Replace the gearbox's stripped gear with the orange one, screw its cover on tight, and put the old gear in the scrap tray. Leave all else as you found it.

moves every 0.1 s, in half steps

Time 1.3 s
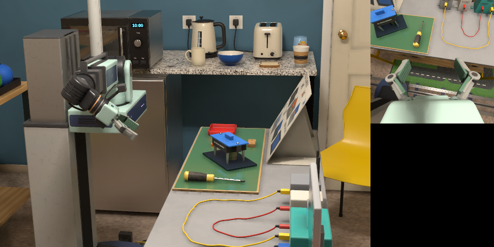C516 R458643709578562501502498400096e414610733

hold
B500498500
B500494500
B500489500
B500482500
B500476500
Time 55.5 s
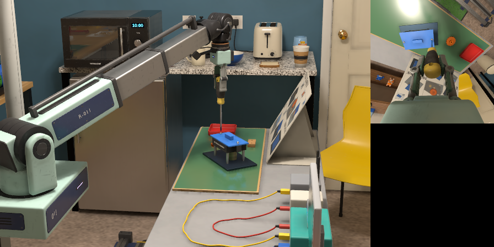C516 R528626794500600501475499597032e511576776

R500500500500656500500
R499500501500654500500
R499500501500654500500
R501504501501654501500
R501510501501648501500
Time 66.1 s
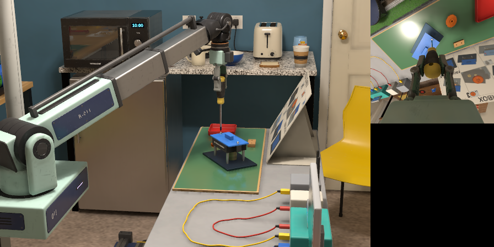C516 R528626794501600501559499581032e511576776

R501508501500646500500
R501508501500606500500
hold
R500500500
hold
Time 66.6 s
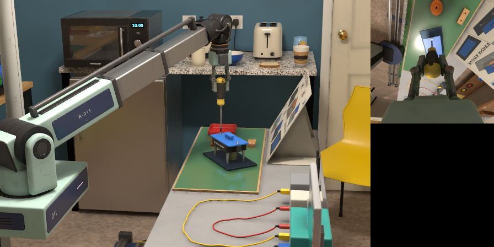C516 R528627794501600501597499525032e511577776

R500500500500502500500
hold
hold
hold
R500506500
R500514500500492500500
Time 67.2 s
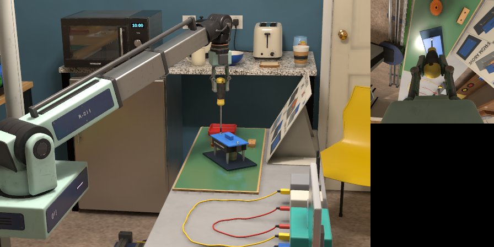C516 R528627794501600501597499524032e511577776

R500514500500450500500
R499508499500402500500
R499506499500366500500
R499506499499350499500
R500506500499346499500
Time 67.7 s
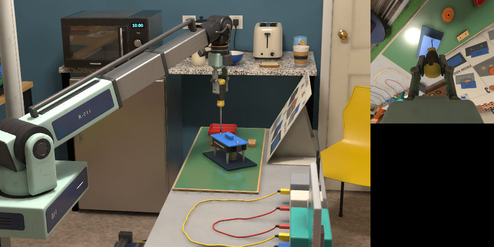C516 R528628794501600502564498577032e511578776

R500506500499344499500
R501506499500344500500
R501506499500344500500
R503506500500342500500
R503506500499342499500
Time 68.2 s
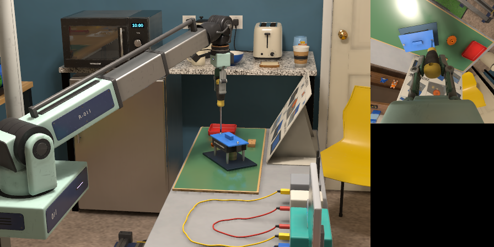C516 R528628794500600502460498591032e511578775

R503506500499342499500
R503506500500344500500
R501506501500344500500
R501506501500344500500
R501506501499344499500
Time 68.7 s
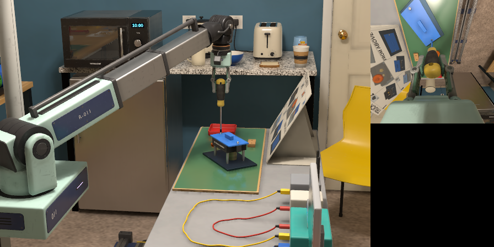C516 R528628794499600500400499504032e512578776

R501506501500344500500
R501506501500344500500
R501506501500344500500
R499506501500344500500
R499506501500344500500
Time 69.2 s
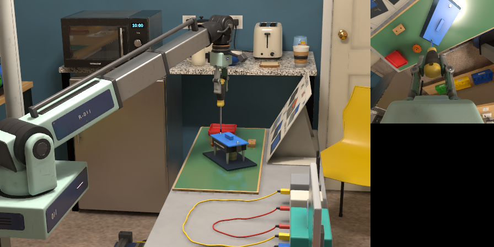C516 R528628794499600499452499412032e512578777

R499506501500342500500
R499504501500350500500
R500496500500392500500
R500488500500448500500
R500484500500528500500
